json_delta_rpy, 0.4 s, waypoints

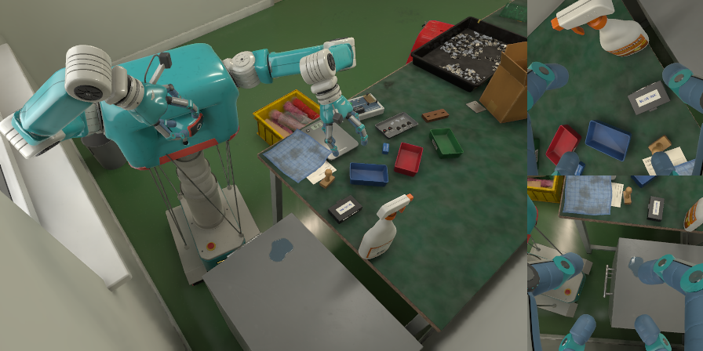R 424 -7 1271, -13 58 -81, 87 -32 -37, 57, tips 0 -39 123, 31 0 122, 0 31 122, -31 0 122. L 508 383 1094, 48 21 -85, 39 -92 -1, 91, tips 0 53 124, 52 0 123, 0 -52 123, -52 0 123. Camera 1002 -49 1756, -58 22 -79, 41 91 -5

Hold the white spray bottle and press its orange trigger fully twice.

{"right": {"position": {"x": 0.0, "y": -0.3, "z": 0.1}, "grip": 0.54, "thumb": {"thumb_x": 0.0, "thumb_y": -2.0, "thumb_z": 0.0}, "index": {"index_x": 10.0, "index_y": 0.0, "index_z": 1.0}, "middle": {"middle_x": 0.0, "middle_y": 10.0, "middle_z": 1.0}, "ring": {"ring_x": -10.0, "ring_y": 0.0, "ring_z": 1.0}}, "left": {"position": {"x": 85.6, "y": 9.1, "z": -39.1}, "rotation": {"roll": 0.8, "pitch": 4.5, "yaw": 11.5}, "grip": 0.73, "thumb": {"thumb_x": 0.0, "thumb_y": 0.1, "thumb_z": 0.0}, "index": {"index_x": 0.4, "index_y": 0.0, "index_z": 0.0}, "middle": {"middle_x": 0.0, "middle_y": -0.4, "middle_z": 0.0}, "ring": {"ring_x": -0.4, "ring_y": 0.0, "ring_z": 0.0}}}
